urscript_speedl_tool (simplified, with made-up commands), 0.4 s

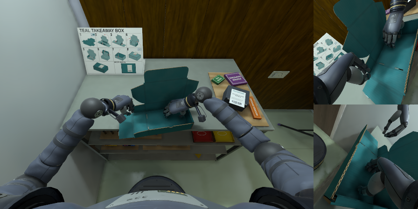R 99 621 371, -1 99 13, -100 -1 -4, 61, tips 15 9 124, 19 87 125, 4 84 125, -13 85 122, -27 87 109. L -133 537 348, 13 99 9, -48 14 -87, 3, tips 15 -36 124, 22 -54 126, 4 -55 126, -13 -55 122, -28 -58 109. Base. Head 0 54. Camera 1438, 0 81 59, 100 0 0

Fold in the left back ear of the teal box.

right: speedl(in_tool([0.000, 0.000, 0.000, 0.00, 0.00, 0.00]), a=5)
right: rq_move(100)
right: set_thumb([0.000, 0.000, 0.000])
right: set_index([0.000, 0.000, 0.000])
right: set_middle([0.000, 0.000, 0.000])
right: set_ring([0.000, 0.000, 0.000])
right: set_little([0.000, 0.000, 0.000])
left: speedl(in_tool([-0.162, -0.100, 0.074, 0.02, 0.05, 0.54]), a=5)
left: rq_move(255)
left: set_thumb([0.000, -0.011, -0.001])
left: set_index([-0.001, 0.005, -0.001])
left: set_middle([0.000, 0.007, -0.001])
left: set_ring([0.000, 0.004, 0.000])
left: set_little([-0.001, 0.006, 0.000])
set_base([0.000, 0.000, 0.000])
set_head([0.00, 0.00])
